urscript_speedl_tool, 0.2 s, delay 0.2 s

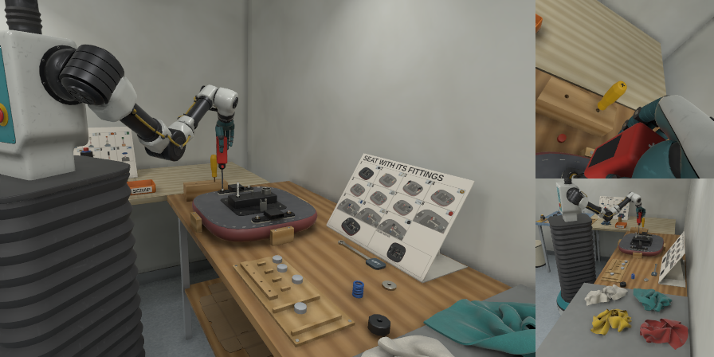R -185 240 1355, -1 100 -1, -20 0 98, 36, tips 15 21 124, 20 72 125, 4 72 125, -13 68 122, -27 68 109. Base. Camera 473, 0 26 97, 100 -2 0

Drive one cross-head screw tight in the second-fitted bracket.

speedl(in_tool([0.002, 0.001, 0.006, 0.01, 0.02, 0.05]), a=5)
rq_move(199)
set_thumb([0.000, 0.000, 0.000])
set_index([0.000, 0.000, 0.000])
set_middle([0.000, 0.000, 0.000])
set_ring([0.000, 0.000, 0.000])
set_little([0.000, 0.000, 0.000])
set_base([0.000, 0.000, 0.00])
